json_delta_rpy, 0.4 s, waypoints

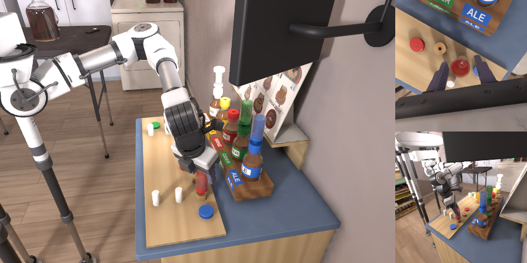R 708 -104 100, 22 27 -94, 77 -64 0, 52. Base. Camera 674 -652 606, 3 83 -56, 100 -3 1

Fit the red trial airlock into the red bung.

{"arm": {"position": {"x": -0.3, "y": -0.1, "z": 0.6}, "rotation": {"roll": -0.1, "pitch": 0.0, "yaw": 0.0}, "grip": 0.27}}
